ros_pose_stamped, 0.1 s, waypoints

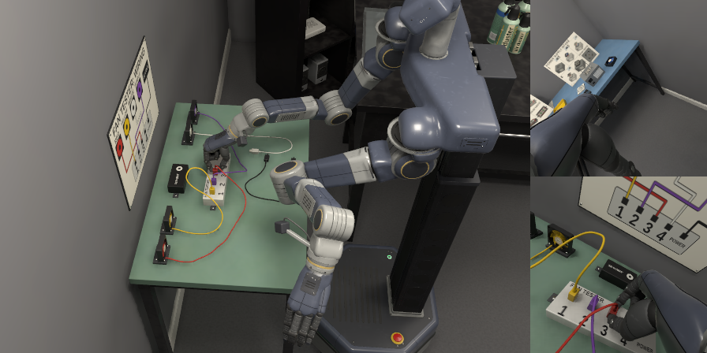R 600 -35 63, 6 20 -98, 100 -2 6, 3, tips 16 33 124, 16 57 126, 7 45 64, -11 43 56, -22 42 51. L 326 557 256, 0 -1 -100, -37 -93 1, 96, tips 15 12 123, 21 -106 124, 4 -106 125, -13 -107 122, -28 -104 102. Base. Camera 367 1136 1358, 4 -66 -75, -100 -7 0
right_pose: {position: {x: 0.6000, y: -0.0350, z: 0.0634}, orientation: {x: -0.707, y: -0.700, z: -0.093, w: 0.050}}
right_gripper: {position: 0.0028}
right_thumb: {thumb_x: 0.0164, thumb_y: 0.0332, thumb_z: 0.1238}
right_index: {index_x: 0.0158, index_y: 0.0575, index_z: 0.1255}
right_middle: {middle_x: 0.0069, middle_y: 0.0446, middle_z: 0.0638}
right_ring: {ring_x: -0.0105, ring_y: 0.0427, ring_z: 0.0565}
right_little: {little_x: -0.0223, little_y: 0.0417, little_z: 0.0515}
left_pose: {position: {x: 0.3262, y: 0.5572, z: 0.2557}, orientation: {x: 0.982, y: -0.187, z: -0.001, w: 0.003}}
left_gripper: {position: 0.0960}
left_thumb: {thumb_x: 0.0151, thumb_y: 0.0120, thumb_z: 0.1231}
left_index: {index_x: 0.0211, index_y: -0.1057, index_z: 0.1242}
left_middle: {middle_x: 0.0040, middle_y: -0.1062, middle_z: 0.1253}
left_ring: {ring_x: -0.0125, ring_y: -0.1069, ring_z: 0.1215}
left_little: {little_x: -0.0281, little_y: -0.1044, little_z: 0.1022}
base: {forward: 0.0000, left: 0.0000, turn_left: 0.000}

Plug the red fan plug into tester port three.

right_pose: {position: {x: 0.5981, y: -0.0364, z: 0.0578}, orientation: {x: -0.706, y: -0.701, z: -0.090, w: 0.051}}
right_gripper: {position: 0.0000}
right_thumb: {thumb_x: 0.0203, thumb_y: 0.0693, thumb_z: 0.1058}
right_index: {index_x: 0.0238, index_y: 0.0216, index_z: 0.1046}
right_middle: {middle_x: 0.0059, middle_y: 0.0446, middle_z: 0.0633}
right_ring: {ring_x: -0.0107, ring_y: 0.0429, ring_z: 0.0563}
right_little: {little_x: -0.0208, little_y: 0.0409, little_z: 0.0524}
left_pose: {position: {x: 0.3264, y: 0.5569, z: 0.2558}, orientation: {x: 0.982, y: -0.188, z: -0.002, w: 0.002}}
base: {forward: 0.0009, left: -0.0001, turn_left: -0.001}
